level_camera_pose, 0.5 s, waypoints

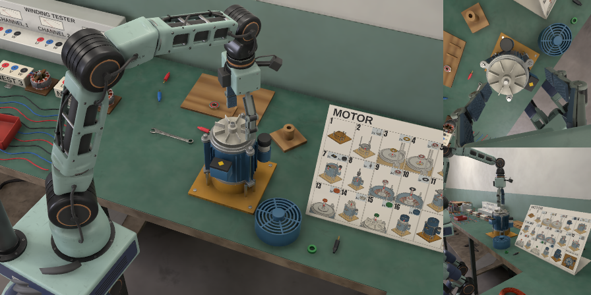R 24 1098 1134, 0 100 0, 36 0 -93, 112. Camera 1358, -2 73 69, 100 2 0
R506775534500600500536500407112

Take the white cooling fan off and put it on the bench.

R501786540500600500538500408112
